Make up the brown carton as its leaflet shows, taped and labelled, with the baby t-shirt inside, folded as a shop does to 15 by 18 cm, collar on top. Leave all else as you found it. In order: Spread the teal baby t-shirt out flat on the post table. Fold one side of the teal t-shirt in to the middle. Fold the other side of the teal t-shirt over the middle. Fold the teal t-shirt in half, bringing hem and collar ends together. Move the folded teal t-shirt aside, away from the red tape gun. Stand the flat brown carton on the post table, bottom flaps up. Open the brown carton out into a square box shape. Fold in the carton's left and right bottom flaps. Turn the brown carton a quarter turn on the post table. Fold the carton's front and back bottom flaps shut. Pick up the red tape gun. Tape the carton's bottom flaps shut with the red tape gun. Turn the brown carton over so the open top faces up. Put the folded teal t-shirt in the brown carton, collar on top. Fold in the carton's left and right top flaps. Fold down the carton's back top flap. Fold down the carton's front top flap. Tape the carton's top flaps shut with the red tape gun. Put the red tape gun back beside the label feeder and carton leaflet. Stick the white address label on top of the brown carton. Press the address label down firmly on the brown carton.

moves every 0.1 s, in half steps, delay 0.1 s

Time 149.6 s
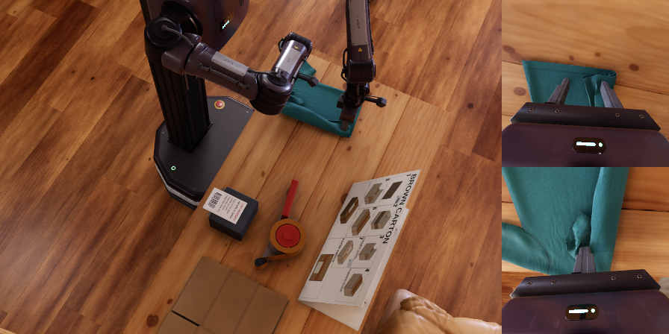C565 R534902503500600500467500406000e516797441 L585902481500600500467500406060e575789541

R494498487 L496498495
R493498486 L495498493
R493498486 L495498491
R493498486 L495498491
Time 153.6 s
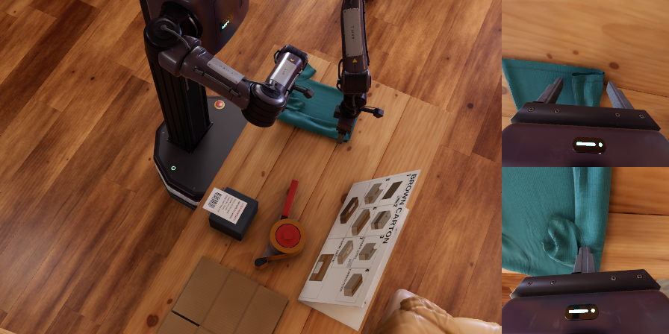C565 R530902492500600500467500406000e511795432 L582903472499600500467500406085e571791533

L497502497
R497500499 L497502497499500498505
R497500497 L497502497
R496500495 L495502498
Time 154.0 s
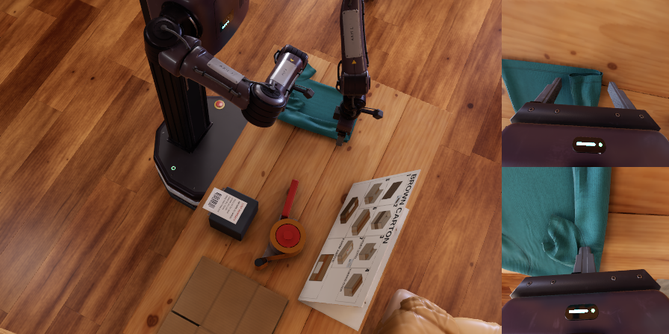C565 R530902492500600500467500406000e511795432 L582903471500600500467500406090e570791532

R495498493 L494502496
R495498493 L496500495
R495500493 L495498493
R493500492 L495498491
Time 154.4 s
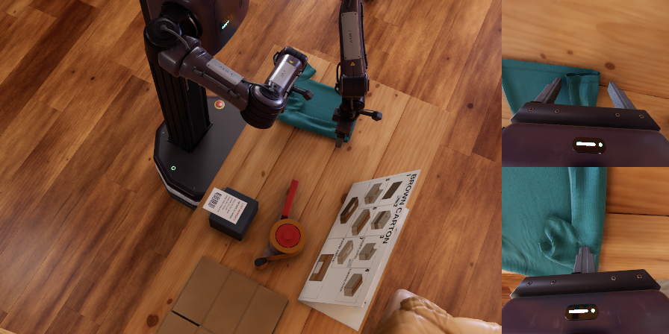C565 R529902490500600500467500406000e510794430 L581904469500600500467500406090e570792530

R493498492e498490494 L495498491
R495498491 L494498489
R495500491 L494498489
R492500490 L494498489
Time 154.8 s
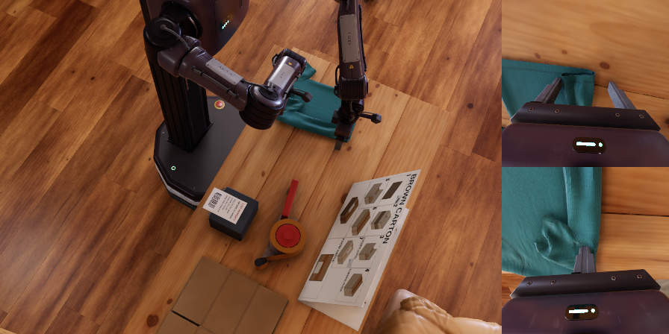C565 R528902488500600500467500405000e509793429 L580904467500600500467500406090e568792528

R493498492 L494496489
R495498493 L492498490
R495500493 L493498492
R495500493 L495498493
